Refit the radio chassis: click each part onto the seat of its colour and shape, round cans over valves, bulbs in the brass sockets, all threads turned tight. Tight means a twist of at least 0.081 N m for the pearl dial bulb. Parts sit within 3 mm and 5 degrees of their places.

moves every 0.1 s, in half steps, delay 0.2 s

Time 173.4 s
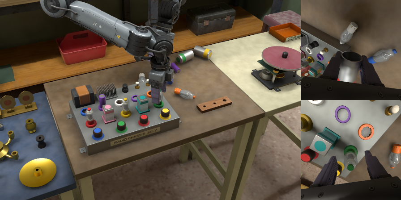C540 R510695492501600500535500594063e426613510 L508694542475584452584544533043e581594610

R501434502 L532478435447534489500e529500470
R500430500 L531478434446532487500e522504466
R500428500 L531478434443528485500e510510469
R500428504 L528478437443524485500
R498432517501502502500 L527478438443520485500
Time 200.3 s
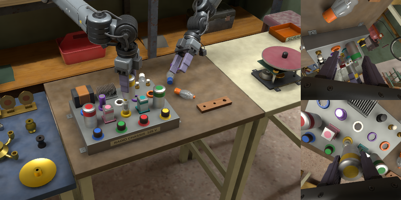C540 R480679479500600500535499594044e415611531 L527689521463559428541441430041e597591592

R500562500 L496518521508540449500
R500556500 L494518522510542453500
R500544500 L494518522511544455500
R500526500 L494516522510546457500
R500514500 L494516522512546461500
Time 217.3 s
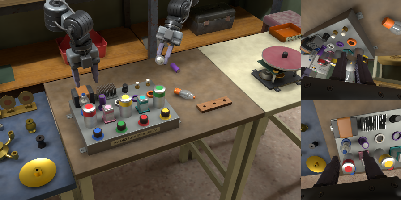C540 R451672483500600500587499550053e413602558 L513682521466569435593515467022e590593601

R605488541500470500500 L535500445442508511500
R606496543500472500500 L532498447443506512500
R608502544502472499500 L527498454447504512500
R609504541502472499500 L518498464456502512500
R610506543502474499500e556526440 L509496472465502511500
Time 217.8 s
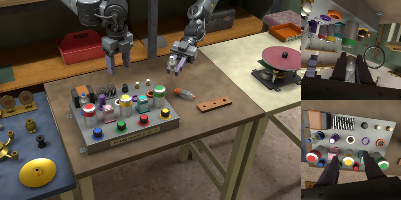C540 R480668495500600500570500571053e409607543 L523682507455521413589503455022e583600595

R606510540500474500500e565524444 L504496479474500511500
R607512537501474497500e570520446 L500498488
R604512532501476497500 L499500498497500502500
R595512524502484499500
R579512510500490500500
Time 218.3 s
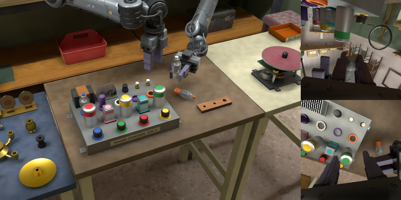C540 R509671505500600500550500586053e427613526 L524681502454500411589500454022e572606590

R562510496500494500500
R545508486502498499460
R524504489502500499460
R506500494500500500460
R500500500499500498460
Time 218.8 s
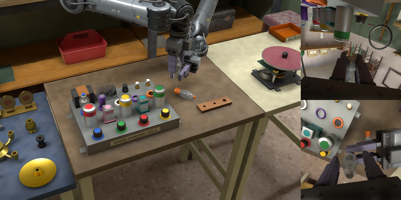C540 R525673505500600500546500589052e441613519 L524681502454500411589500454022e572606590

R500500500499500498462
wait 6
L499500498501500502519
hold
hold
hold
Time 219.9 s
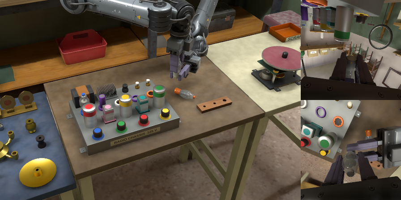C540 R525673504499600500546500589033e441613518 L524681502454500411589500454022e572606590

hold
hold
R493498492500502500500 L506500510502500499500
R480494477500508500500 L514500529503500498500
R458496471500516500500 L519506537514500496500
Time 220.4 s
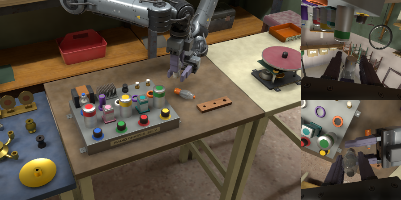C540 R525673504500600500546500589033e440613518 L524681502454500411589500454041e573606591

R434502474500524500500 L514512531529500495500
R414508476500530500500 L510518525543496498500e563462517
R400514479500532500500 L506522522554492506500
R396520484500532500500 L503524521560488512500
R396526488501534502500 L503524521561484513500
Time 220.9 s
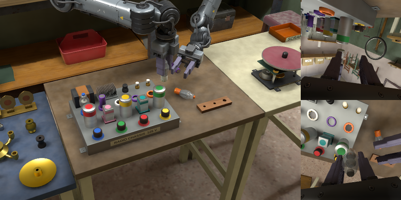C540 R508674497501600500563499577033e423613525 L528684510456525414590511457041e586597597

R402530490501534502500 L504524519559480514500
R407536491500532500500 L503526517558476513500
R417542492498528501500e422476478 L500526516556472509500
R437546495498526501500e439478466 L500524516555468507500
R461546497500520500500e462486471 L505524516554466506500
